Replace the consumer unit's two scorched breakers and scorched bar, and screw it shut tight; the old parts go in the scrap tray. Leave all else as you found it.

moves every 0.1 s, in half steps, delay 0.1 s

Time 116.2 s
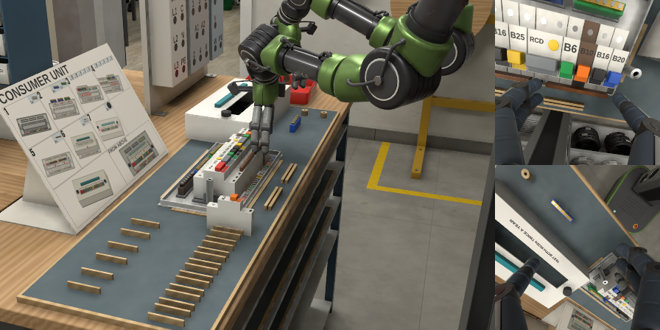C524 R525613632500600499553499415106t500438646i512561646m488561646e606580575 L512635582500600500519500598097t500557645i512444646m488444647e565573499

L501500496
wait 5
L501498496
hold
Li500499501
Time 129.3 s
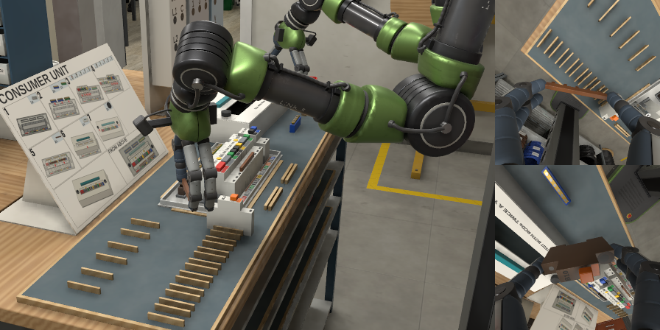C524 R525617633485597483563496423089t500450645i512550647m488562647e607579571 L480611470500600500462500593086t500549646i512450646m488444647e569578467

R550504673501548498500
R530506676501548498500
R512508678502548500500
R494510679502548500500
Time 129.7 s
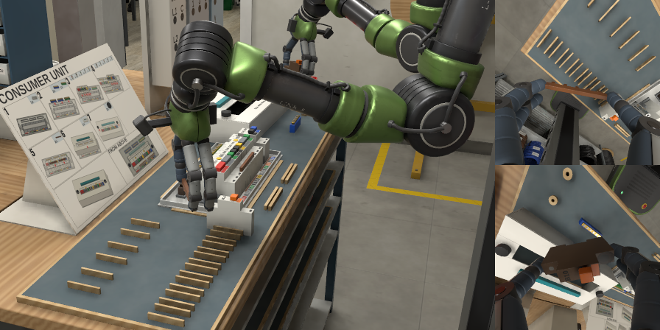C524 R534618662482598488539496408089t500450645i512550647m488562647e596580582 L480610470500600500462500593086t500549646i512450646m488444647e569578467

R481510678502548500500
R474510676501548498500
R472510674502548500500
R471516672502548500500
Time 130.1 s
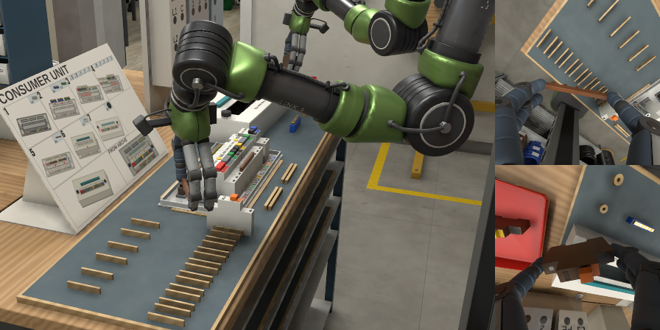C524 R531620694479598493511495401089t500450645i512550647m488562647e584576604 L480610470500600500462500593086t500549646i512450646m488444647e569578467

R472526666502544500500
R478552632502534500500
R484578591504522499500
R490594552
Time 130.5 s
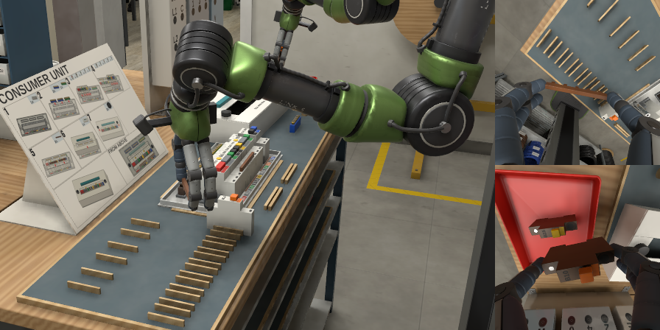C524 R526625723479598498485494401089t500450645i512550647m488562647e573563629 L480610471500600500462500593086t500549646i512450646m488444647e569578467

R496588526
R500572508502502501500
R502552500
R501530496
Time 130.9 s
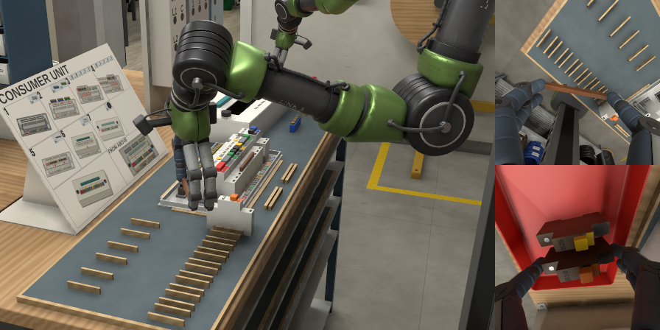C524 R525641730479598500480495402089t500450645i512550647m488562647e568553641 L480610471500600500462500593086t500549646i512450646m488444647e569578467

R501512496
hold
hold
hold
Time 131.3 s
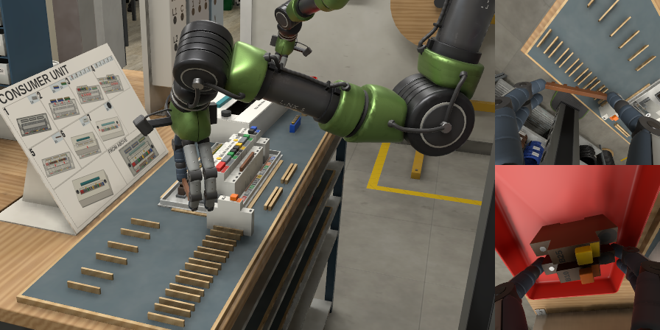C524 R525645730478598500480496402089t500450645i512550647m488562647e566548644 L480610470500600500462500593086t500549646i512450646m488444647e569578467

Rt500501500i500478499
R503498495t500500501i500496500
R503488495t500499500i500501500m500501500
R503470495t500500501i500504500m500503500
